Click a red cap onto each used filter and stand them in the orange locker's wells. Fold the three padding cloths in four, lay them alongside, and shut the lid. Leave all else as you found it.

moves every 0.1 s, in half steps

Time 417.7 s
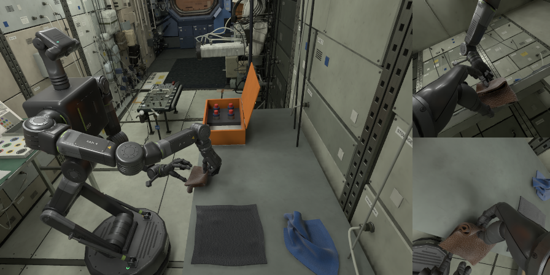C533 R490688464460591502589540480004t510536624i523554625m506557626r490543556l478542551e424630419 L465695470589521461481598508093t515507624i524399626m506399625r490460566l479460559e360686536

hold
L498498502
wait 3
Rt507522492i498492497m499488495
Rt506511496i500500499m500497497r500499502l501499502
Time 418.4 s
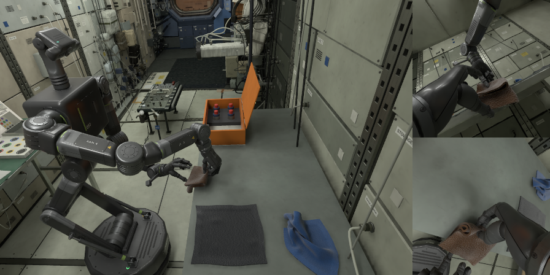C533 R490688464460591502589540480005t510536624i523554625m506557626r490543556l478542551e424630419 L465695470589521461481598508093t515507624i524399626m506399625r490460566l479460559e359686536

Rt505493500i501513501m500511500r500498506l501499503
Rt505483501i501520501m500518500r500496507l501497506
Rt504481501i500519500m500517500r500499507l501498506
Rm500510500l500499504
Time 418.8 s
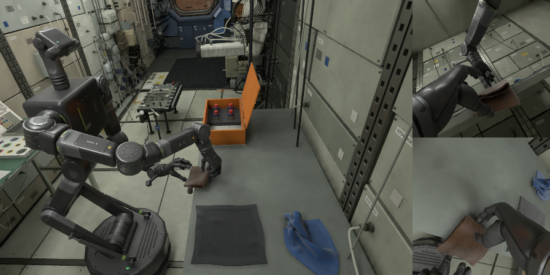C533 R490688464460591502589540480035t515522625i524572626m506573626r490540563l479539557e424630419 L465695470589521461481598508093t515507624i524399626m506399625r490460566l479460559e359686536

Rt500495500i500503500m500503500r500500502l500500502
Rt500499500m500499500r500500501l500500501
R500502500t500501500i500499500l500500501
hold
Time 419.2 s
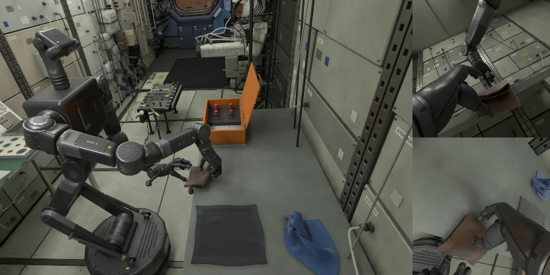C533 R490688464460591502589540480043t515518624i524575626m507575625r490540566l479539559e424630419 L465695470589521461481598508093t515507624i524399626m506399625r490460566l479460559e359686536

R500504502
R500504502
R502504500
hold
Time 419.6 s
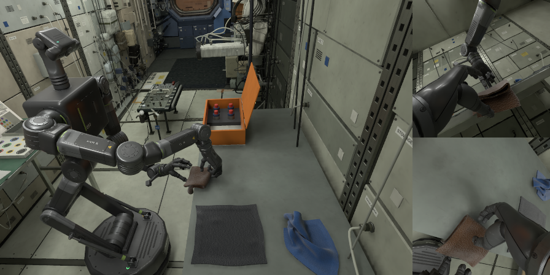C533 R490689464460591502589540480042t515518624i524575625m507575625r490540566l478539559e424630420 L465695470589521461481598508093t515507624i524399626m506399625r490460566l479460559e359686536

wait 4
R498502502
hold
hold
hold
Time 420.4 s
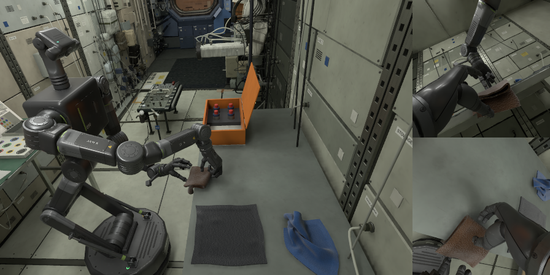C533 R490689464460591502589540480042t515518624i524575625m507575625r490540566l478539559e424630420 L465695470589521461481598508093t515507624i524399626m506399625r490460566l479460559e359686536

R500492502
R502480500
R504466500
R504456498
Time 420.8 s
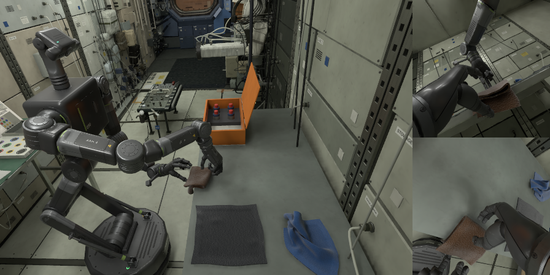C533 R491684464460591502589540480042t515518624i524575625m507575625r490540566l478539559e425628420 L465695470589521461481598508093t515507624i524399626m506399625r490460566l479460559e359686536

R505448492
R505448484
R504454476502492494500
R502464470503486486500
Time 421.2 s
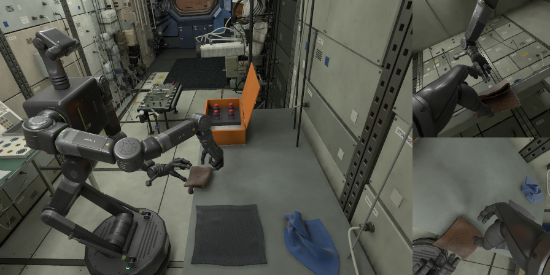C533 R492674461462592502591538483042t515518624i524575625m507575625r490540566l478539559e426624417 L465695470589521461481598508093t515507624i524399626m506399625r490460566l479460559e359686536

R499470460503480480500e483492425
R499472456504478476500e479492419
R499472450504476476500
R499472448504476476500
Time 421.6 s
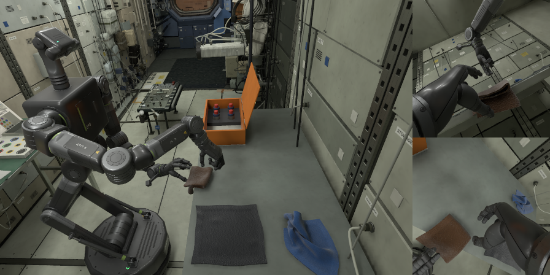C533 R493669451477597499597522498042t515518624i524575625m507575625r490540566l478539559e422623402 L465695470589521460481598508093t515507624i524399626m506399625r490460566l479460559e359686536

R499472448503478478500
R499472448503478478500
R499474452503480478500
R499478456503482480500
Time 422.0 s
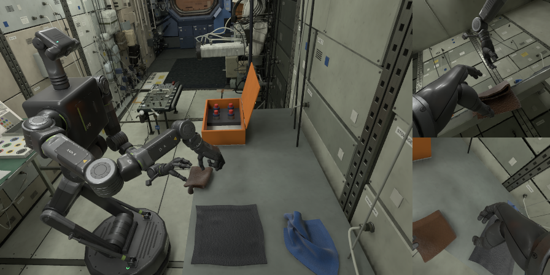C533 R494663441493600499599507513042t515518624i524575625m507575625r490540566l479539559e415623388 L465694470589521460481598508093t515507624i524399626m506399625r490460566l479460559e359686536

R500488466503484484500
R500492476503488490500
R499498488502494494500
hold
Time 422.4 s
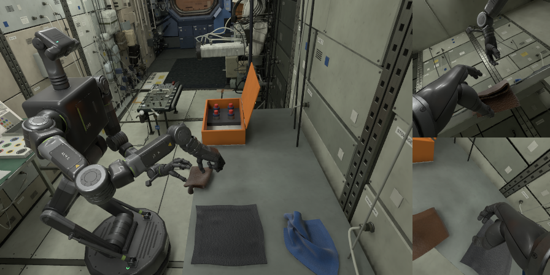C533 R494661437500600500598500520042t515518624i524575625m507575625r490540566l478539559e410624382 L465695470589521461481598508093t515507624i524399626m506399625r490460566l479460559e359686536

hold
hold
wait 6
R500502504
hold
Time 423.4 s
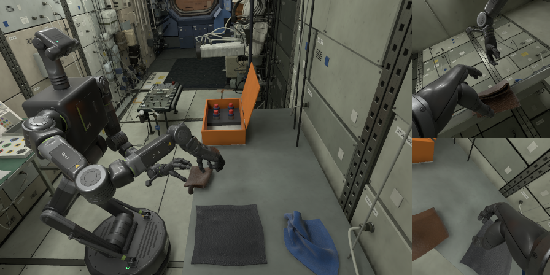C533 R494661437500600500598500520042t515518624i524575625m507575625r490540566l478539559e410624382 L465695470589521461481598508093t515507624i524399626m506399625r490460566l479460559e359686536

hold
hold
L498506502
L500510502e506502506
L500514500e510500507
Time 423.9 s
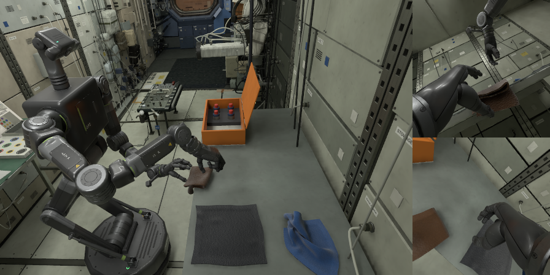C533 R494661437500600500598500520042t515518624i524575625m507575625r490540566l478539559e410624382 L465696470589521461481598508093t515507624i524399626m506399625r490460566l479460559e360686537

R498500502 L500518502e512500507
L500520502e512498503
L502522502
L506520498
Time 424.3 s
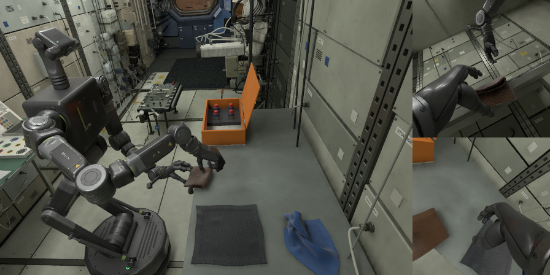C533 R494661437500600500598500520042t515518624i524575625m507575625r490540566l478539559e410624382 L465699470590521461481598508093t515507624i524399626m506399625r490460566l479460559e363686537

L512516495
L518508493
L518508493e526496494
L518504493e526496498
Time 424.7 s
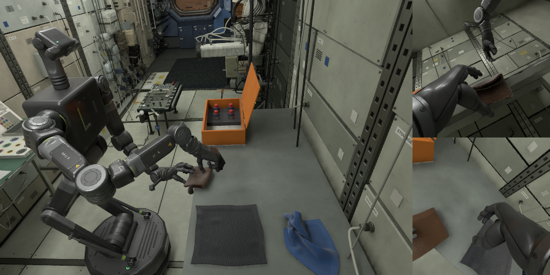C533 R494661437500600500598500520042t515518624i524575625m507575625r490540566l479539559e410624382 L469701468589521460481598508093t515507624i524399626m506399625r490460566l479460559e367685535

R498500502 L516502495e524496500
L514502495e520498501
L508502498e514498501
L504502500e508500501
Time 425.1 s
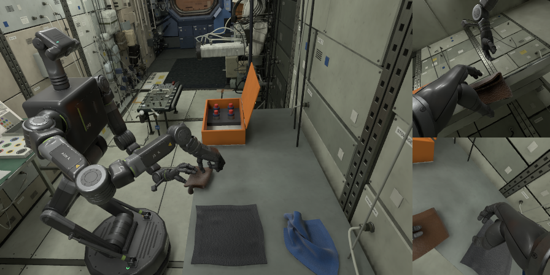C533 R494661437500600500598500520042t515518624i524575625m507575625r490540566l478539559e410624382 L471701467590521461481598508093t515507624i524399626m506399625r490460566l479460559e371684535

hold
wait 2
L498500502t500498500i500503500m500503500
L498498502t500496500i500505500m500505500
L496496502m500505500
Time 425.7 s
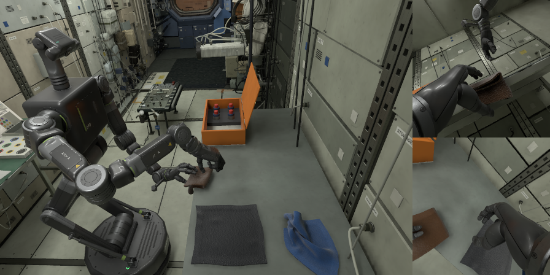C533 R494661437500600500598500520042t515518624i524575625m507575625r490540566l479539559e410624382 L471701467589521461481598508088t515505625i524403626m506401625r490460566l479460559e371684536

L496494502t500496500i500504500m500505501
L494494504t500496500i500504500m500505500
L494494504t500496500i500504500m500505500
L494494504t500497500i500504500m500505500
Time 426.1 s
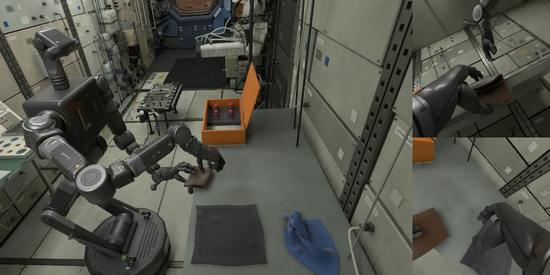C533 R494661437500600500598500520042t515518624i524575625m507575625r490540566l478539559e410624382 L471699468589521461481598508077t515500625i524408626m506408625r490460566l479460559e370685536

L496492502t500497500i500504500m500505500
L494492502t500497500i500504500m500505500
L494492502t500497500i500504500m500505500
L494494504t500497500i500504500m500505500
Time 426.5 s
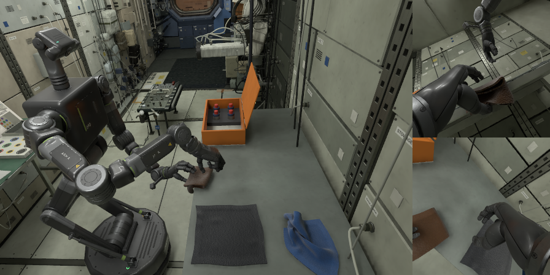C533 R494661437500600500598500520042t515518624i524575625m507575625r490540566l478539559e410624382 L470698468589521461481598508068t515496625i524413626m506414625r490460566l479460559e368685537

L496494504t500497500i500504500m500505500
L496496502t500497500i500504500m500505500
L496498502t500497500i500505500m500505500
Lt500497500i500505500m500505500
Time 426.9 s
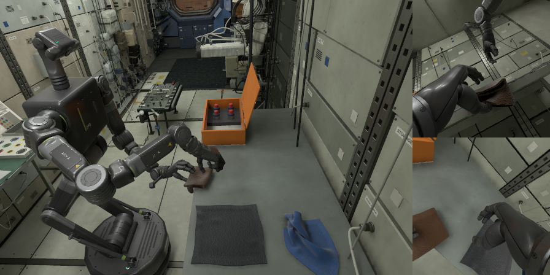C533 R494661437500600500598500520042t515518624i524575625m507575625r490540566l478539559e410624382 L469697468589521461481598508059t515493625i524418626m506420625r490460566l479460559e368685538

Lt500496500i500505500m500505500
Lt500496500i500505500m500505500
Lt500496500i500505500m500505500
Lt500496500i500505500m500505500
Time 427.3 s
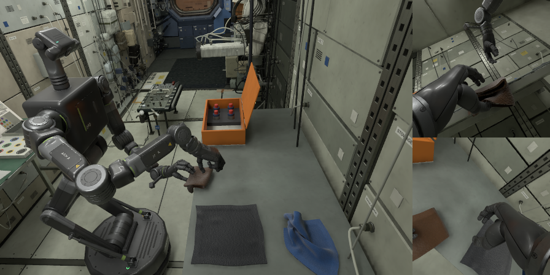C533 R494661437500600500598500520042t515518624i524575625m507575625r490540566l478539559e410624382 L469697468589521461481598508049t515489625i524424626m506426625r490460566l479460559e367685538

Lt500496500i500506500m500505500
Lt500495500i500506500m500505500
Lt500495500i500506500m500505500
Lt500494500i500506500m500505500
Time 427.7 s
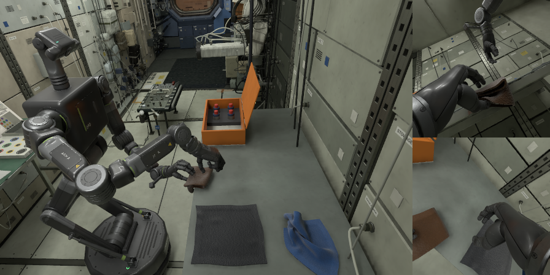C533 R494661437500600500598500520042t515518624i524575625m507575625r490540566l478539559e410624382 L469697468589521461481598508037t515484625i524431626m506432625r490460566l479460559e367685538

Lt500494500i500506500m500505500
Lt500494500i500506500m500505500
Lt500494500i500506500m500506500
Lt500494500i500506500m500506500
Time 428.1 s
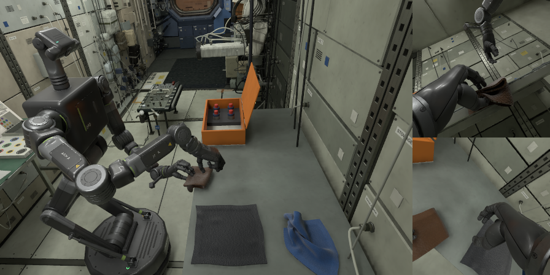C533 R494661437500600500598500520042t515518624i524575625m507575625r490540566l479539559e410624382 L469696468589521461481598508023t515477625i524439626m506438626r490460566l479460559e367685538

Lt500493500i500506500m500506500
Lt500493499i500507499m500506499
Lt500493499i500507499m500507499
Lt500492499i500507499m500507499
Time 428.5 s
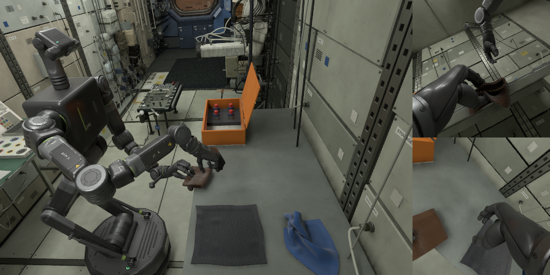C533 R494661437500600500598500520042t515518624i524575625m507575625r490540566l478539559e410624382 L469696468589521461481598508014t515472625i525444626m506443626r490460566l479460559e367685538

Lt500497500i499507500m500507499
Li499508498m500503498
Lt500488497i498507497m499507496
Lt501477494i497509497m499511495r500500497l500500498
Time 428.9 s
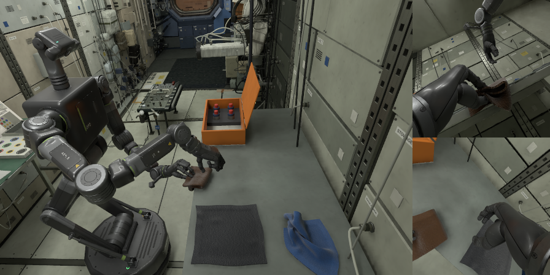C533 R494660437500600500598500520042t515518624i524575625m507575625r490540566l478539559e410624382 L469696468589521461481598508012t515475626i524450625m507445626r490460566l479460559e367685538

Lt503469490i496510495m499515493
Li496511495r500500497l501500497
Lt503471489i496513494m497514493r500500497
Lt503471490l501499498
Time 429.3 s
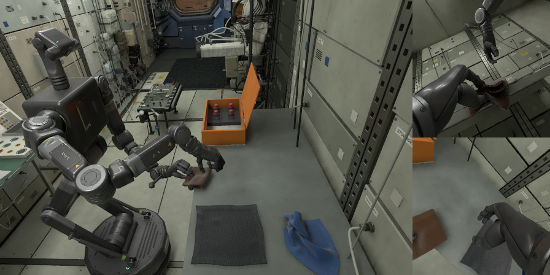C533 R494661437500600500598500520042t515518624i524575625m507575625r490540566l479539559e410624382 L469696468590521461481598508008t515471625i523448626m509447626r490460562l479460556e367685538

Lr500500497l500500498
Li497515494l500500498
Lr500499497l500500498
Lm496514493l500499498
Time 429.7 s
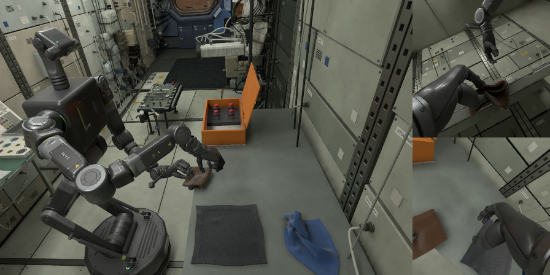C533 R494661437500600500598500520042t515518624i524575625m507575625r490540566l479539559e410624382 L469696468589521461481598508008t515470625i523448626m509447626r490460559l479460553e367685538

Lr500499498l500499498
Lr500499498
Lm496514493l500499499
Lr500499499
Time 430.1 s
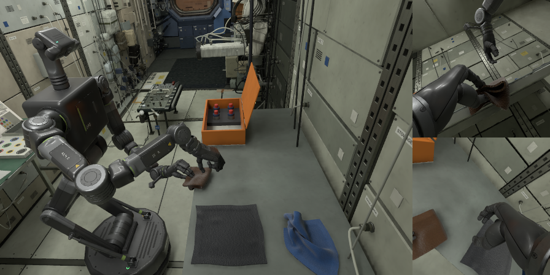C533 R494661437500600500598500520042t515518624i524575625m507575625r490540566l479539560e410624382 L469696468589521461481598508008t515471625i523448626m509447626r490458557l478459551e367685538

Lr499499499
Lt503470490m496514493
hold
hold
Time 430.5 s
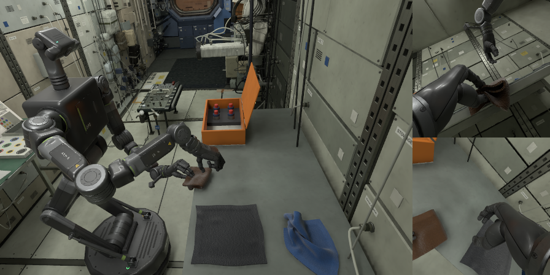C533 R494660437500600500598500520042t515518624i524575625m507575625r490540566l479539560e410624382 L469696468589521461481598508008t515470626i523448626m509447626r489457556l478458551e367685538

Li496515494m496515493
Li496516494
Lt503470489
L502506502m501515492
